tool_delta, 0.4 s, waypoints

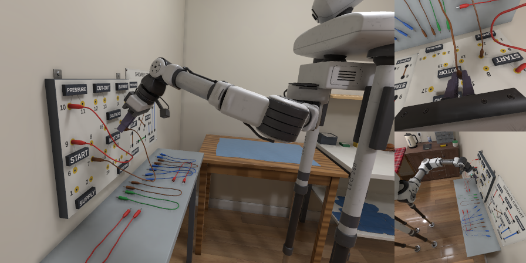R -230 169 687, -58 81 8, -14 -1 -99, 11. Base. Camera 1247, 1 24 97, 100 -6 0

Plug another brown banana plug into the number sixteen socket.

R498500501500500500489 B500500500
